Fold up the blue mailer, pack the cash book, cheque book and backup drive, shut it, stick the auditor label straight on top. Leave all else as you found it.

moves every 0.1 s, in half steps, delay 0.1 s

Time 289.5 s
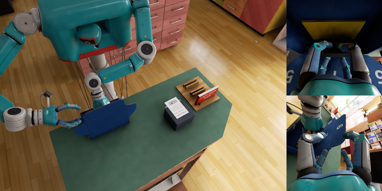C554 R430671351590532528533491406060t500463623i536500623m500537623r464500623e326657382 L452714369522587455536535586014t500515622i516500623m500488623r488500622e501659432

L498498501t500492496i487501494m502511494r512501494
L499498503504500501500t500500499i499500500m500501500r501500500
L499498503508500504500t500501500i501500500m500499500r499500500
L499498503508500504500t500502500i502500500m500498500r498500500
L499500503506500504500t500503500i503500499m500497499r497500499
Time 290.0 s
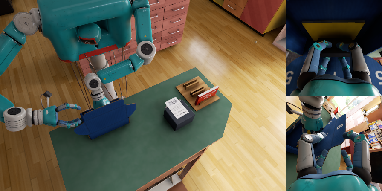C554 R430671351590532528533491406060t500463623i536500623m500537623r464500623e326657382 L452714369521588458536533587018t500517623i518500624m500486624r486500623e501659432

L499500503506500504500t500508500i508500500m500489500r490500500
L499500504508500504500t500518500i517500499m500479499r479500499
L499502504510500503500t500524500i528500498m500475500r475500500
L499502504510500505500t500526499i529500498m500476500r475500500
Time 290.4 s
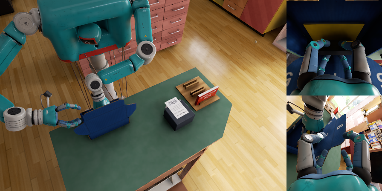C554 R430671351590532528533491406060t500463623i536500623m500537623r464500623e326657382 L452715370518591462535530589038t500527623i526500623m500476623r477500623e501659432

L497502503510500505500t500518499i519500498
L498504505508498504500t500511499i506500500r491500500
L498506505505500502500t500505500i499500501
L498508507t500500501i496500501
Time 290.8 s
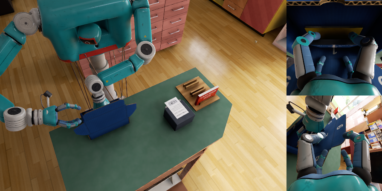C554 R430671351590532528533491406060t500463623i536500623m500537623r464500623e326657382 L452716371515594469534525591086t500553622i552500622m500454623r454500623e500659432

L496508508503500501500t500494501i498500501
L496508508503500501500t500492501i493500501m500506500r506500500
L496506508503500501500t500489500i487500500m500513499r513500499
L498508505505500502500t500489499i484500498m500515498r515500498
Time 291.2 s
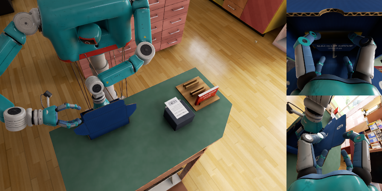C554 R430671351590532528533491406060t500463623i536500623m500537623r464500623e326657382 L451718372514595471534523591083t500550623i549500623m500454623r453500623e499661432

L498510505505500502500t500501500i503500500m500494501r495500501
L498510505505500502500m500489501r489500501
L498512505506500504500t500507501i511500501r489500501
L498514507508500504500t500503500i511500501
